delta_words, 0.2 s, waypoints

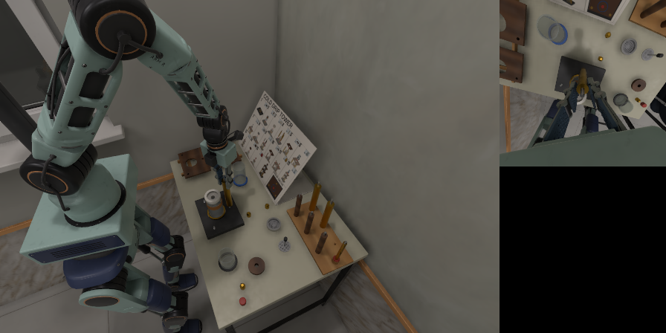R -116 682 545, 0 100 0, 82 0 -57, 24. Base. Camera 874, -3 74 67, 100 4 0

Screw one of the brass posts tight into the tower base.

R down 1 tipaway 0 close 23 B500500500
